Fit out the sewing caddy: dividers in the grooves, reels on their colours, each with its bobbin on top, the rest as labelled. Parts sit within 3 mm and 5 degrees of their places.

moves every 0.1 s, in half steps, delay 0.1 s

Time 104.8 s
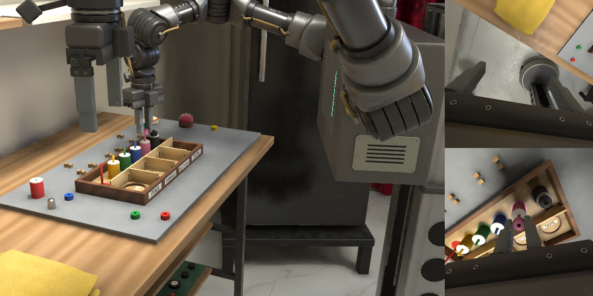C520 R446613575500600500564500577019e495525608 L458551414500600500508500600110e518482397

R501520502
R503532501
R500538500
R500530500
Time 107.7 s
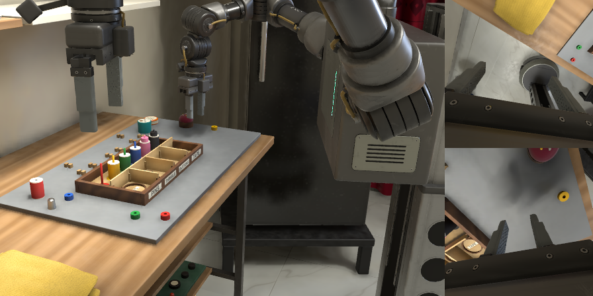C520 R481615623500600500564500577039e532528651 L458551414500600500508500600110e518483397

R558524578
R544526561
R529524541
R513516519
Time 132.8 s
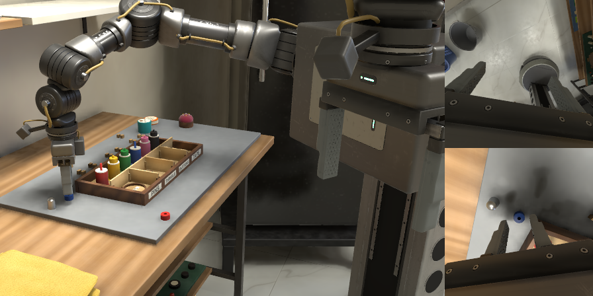C520 R410627509501600500474500597037e449534552 L534550354500600500449500586110e593483375

Re498512501
hold
R501498502500500500463
hold
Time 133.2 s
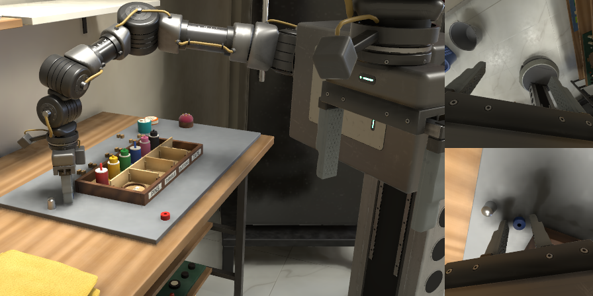C520 R410631509500600500474500597037e448538552 L534550354500600500449500586110e593482375

hold
hold
hold
hold
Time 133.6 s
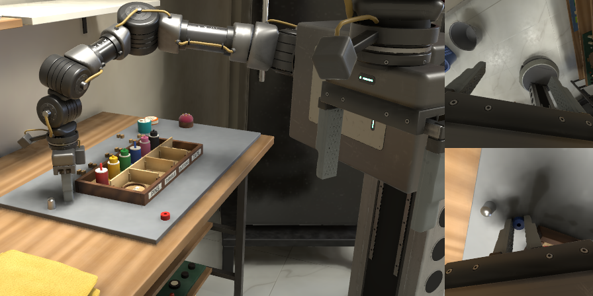C520 R410631510500600500474500597019e448538552 L534550354500600500449500586110e593482375

R500496500
R500480500
R503458501
R508442512
R518438530
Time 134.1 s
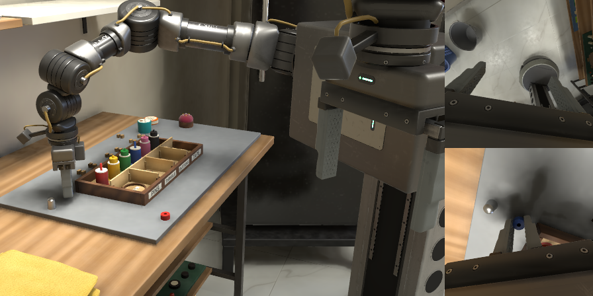C520 R410627509500600500474500597019e449536553 L534551354500600500449500586110e593482375

R531444555
R545452576
R551464588
R554472591
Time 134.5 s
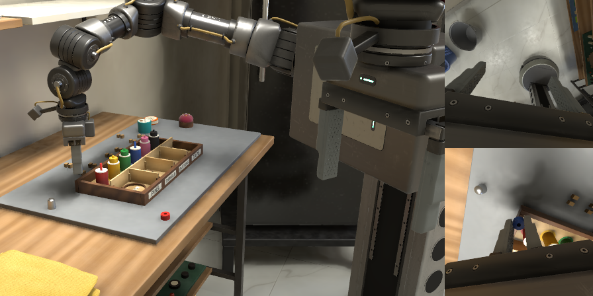C520 R417615521499600500474500597019e453527572 L534551354500600500449500586110e593482375

R554478591
R555482593
R555488593e545494597
R555492593e550492593
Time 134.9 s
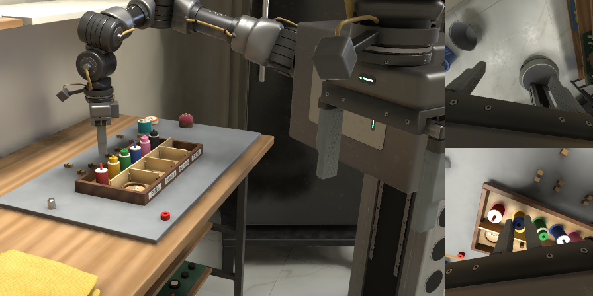C520 R428611540499600500474500597019e460527593 L534551354500600500449500586110e593483375

R556498591e552506590
R552502584
R539512565
R525516544
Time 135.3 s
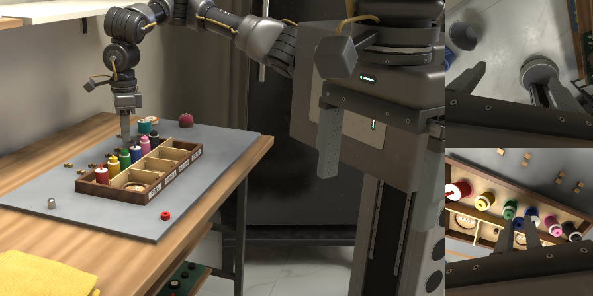C520 R439610558500600499474500597019e470531610 L534550354500600500449500586110e593482375

R511512521
R504504507
hold
hold
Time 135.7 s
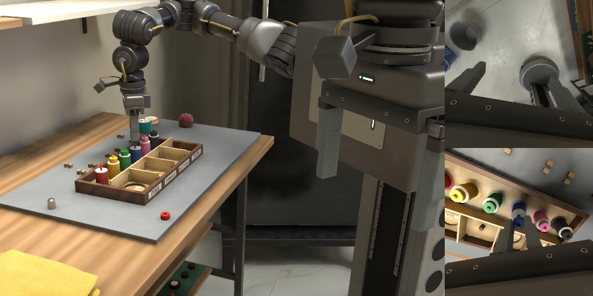C520 R441613562500600500474500597019e472532612 L534550354500600500449500586110e593482375

hold
R498502501
R497506499
R499512498
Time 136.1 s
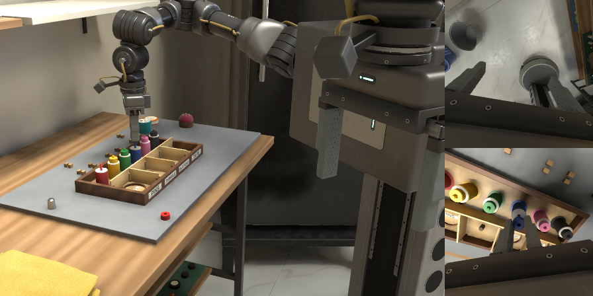C520 R441613562500600500474500597019e471533612 L534550354500600500449500586110e593482375

R500520500
R501530502
R501536502
R500528500
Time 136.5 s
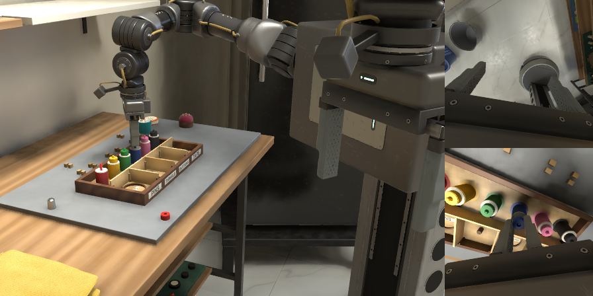C520 R441618562500600500474500597019e471534612 L534550354500600500449500586110e593482375

R501518502
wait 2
R498506501
R498502501500500500510
hold
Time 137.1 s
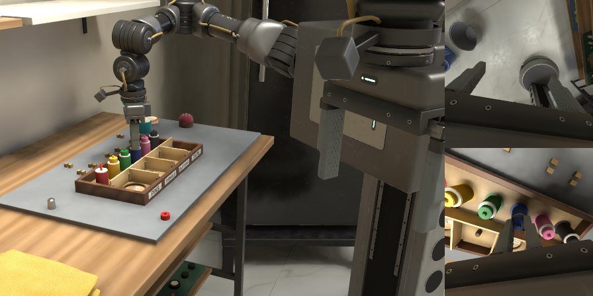C520 R441619562500600500474500597021e471535612 L534551354500600500449500586110e593482375

hold
hold
R502494499
R502474499
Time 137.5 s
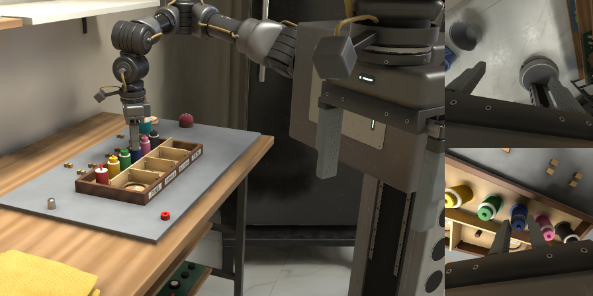C520 R441619562500600500474500597029e471535612 L534550354500600500449500586110e593482375

R501456497
R504452488
R511464471500500500510e494470483
R523480442
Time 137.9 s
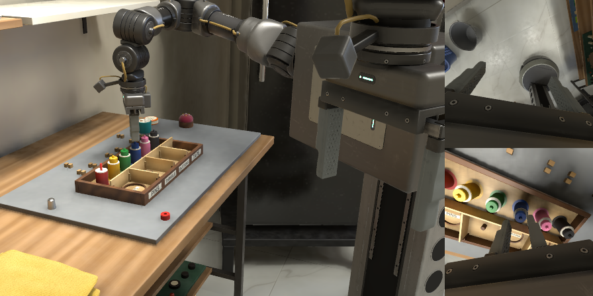C520 R442611560500600500474500597029e471533612 L534550354500600500449500586110e593482375

R532492413
R541504395
R543508389
R543510389e456470401
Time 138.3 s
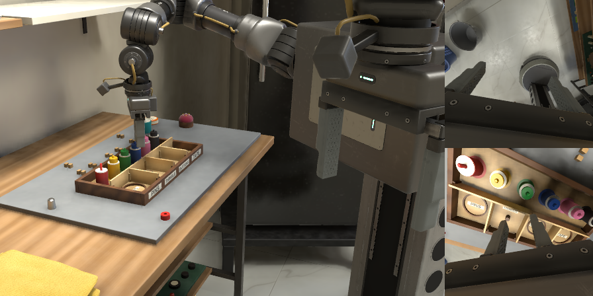C520 R449610540500600500474499597039e463525596 L534550354500600500449500586110e593483375

R544512386e459472391
R544516386e462480382
R544518388
R543518389
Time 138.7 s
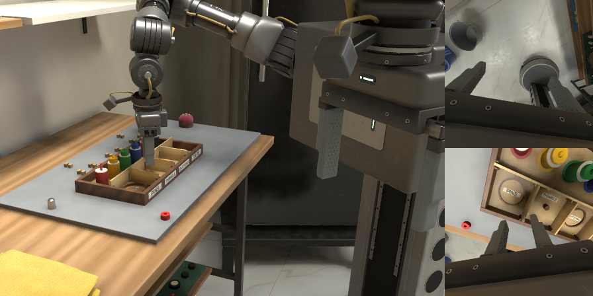C520 R457613520500600501474499597039e457521579 L534550354500600500449500586110e593483375

R543520389
R540524394
R538526399e495510386
R530528420e500514405
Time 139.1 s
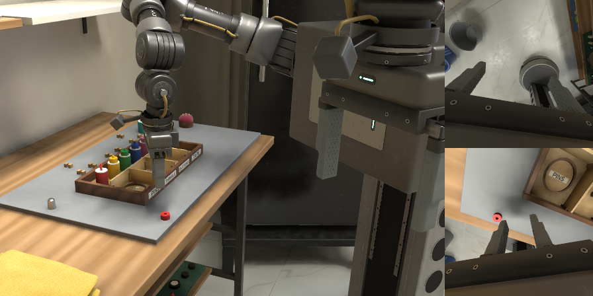C520 R467618496500600500474500597039e452522548 L534551354500600500449500586110e593483375

R520526447e500512439
R511518475e500512468
R504506492
hold
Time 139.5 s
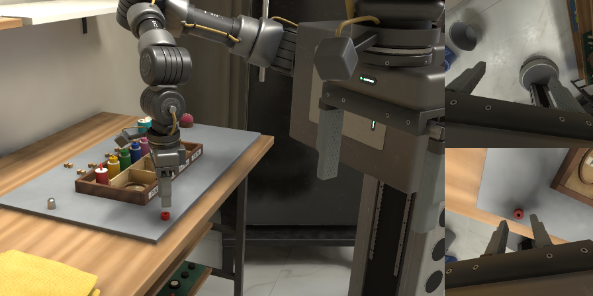C520 R469622488500600500474500597039e452524539 L534550354500600500449500586110e593482375

hold
hold
R500522500
R500542500
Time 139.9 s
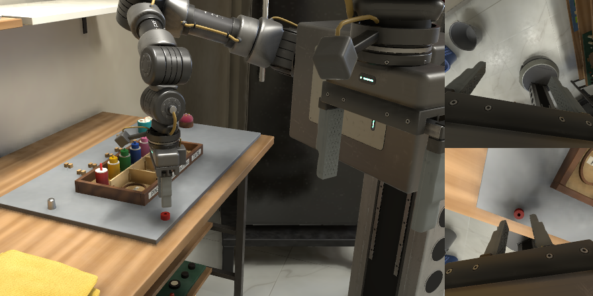C520 R469622488500600500474500597039e452524540 L534551354500600500449500586110e593482375

R501552502
R498542501
R500524500
R500508500
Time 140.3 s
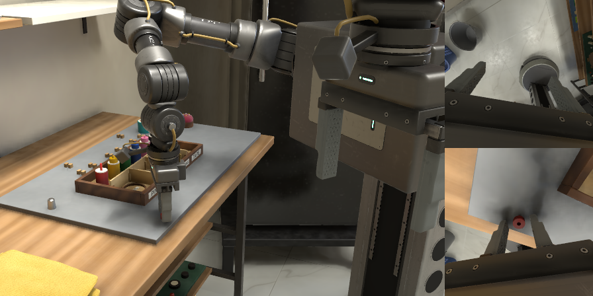C520 R469631488500600500474500597039e451530538 L534551354500600500449500586110e593482375

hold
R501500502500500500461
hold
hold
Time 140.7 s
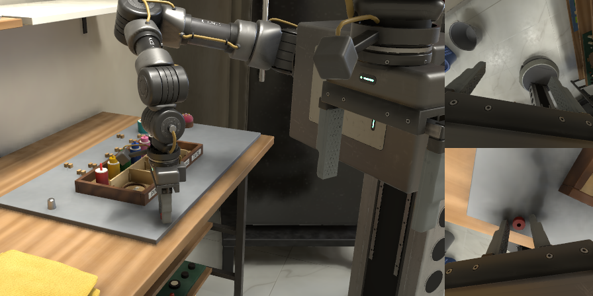C520 R469631488500600500474500597027e450531538 L534550354500600500449500586110e593482375

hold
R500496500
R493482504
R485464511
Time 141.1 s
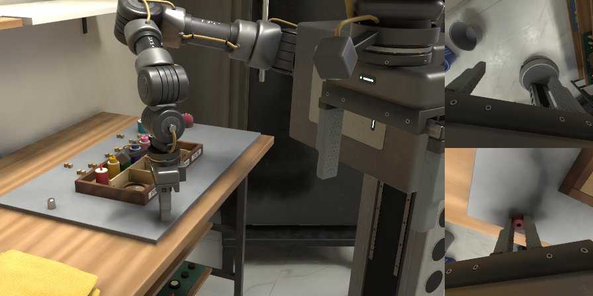C520 R469630489500600500474500597018e451531538 L534551354500600500449500586110e593482375

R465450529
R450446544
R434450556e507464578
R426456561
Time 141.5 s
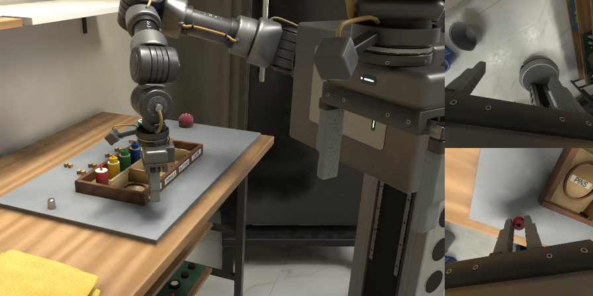C520 R462621495500600500474500597019e451525547 L534551354500600500449500586110e593482375

R421462565
R421468565
R421474567
R421478567
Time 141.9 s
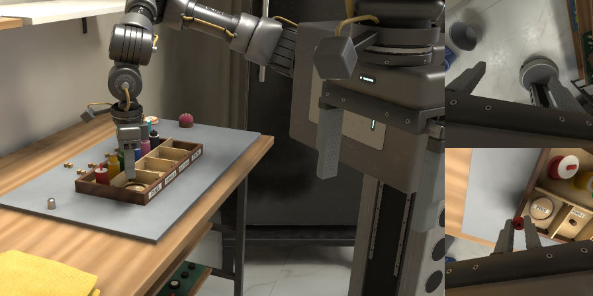C520 R444613509500600500474500597018e453521566 L534550354500600500449500586110e593483375

R421484567e511494545
R428492560
R444502546
R462510532
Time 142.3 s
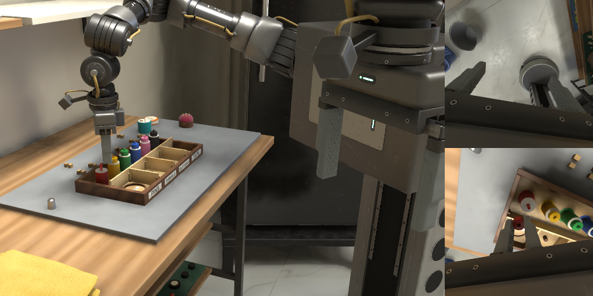C520 R429611521500600500474500597018e455521573 L534550354500600500449500586110e593483375

R482510515
hold
R500500500
hold
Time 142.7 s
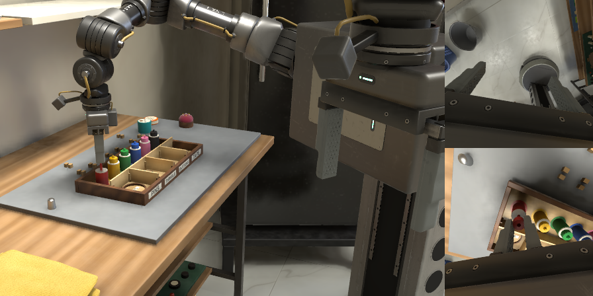C520 R427613523500600500474500597018e455522574 L534550354500600500449500586110e593483375

hold
R500502500
R500506500
R500512500
R500520500
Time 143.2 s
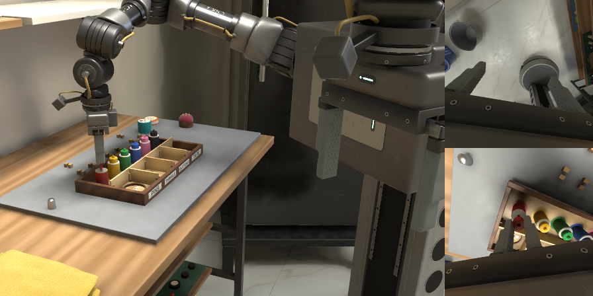C520 R427613523500600500474500597018e454523574 L534550354500600500449500586110e593483375

R500530500
R500536500
R500528500
R498518501
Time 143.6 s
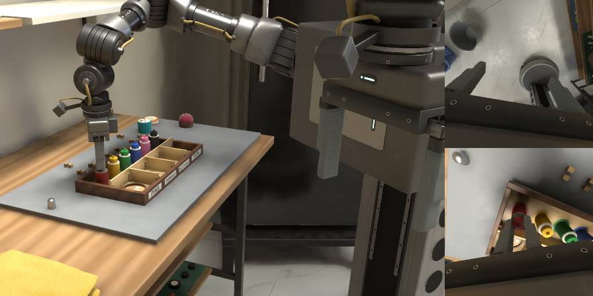C520 R427618523500600500474500597018e453526573 L535550354500600500449500586110e593483375

hold
hold
R498506501
R498502501500500500510
hold
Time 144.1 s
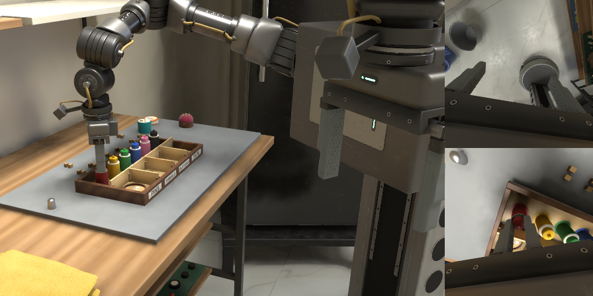C520 R427618523500600500474500597018e453526573 L534551354500600500449500586110e593483375

hold
hold
R500494500
R502476499
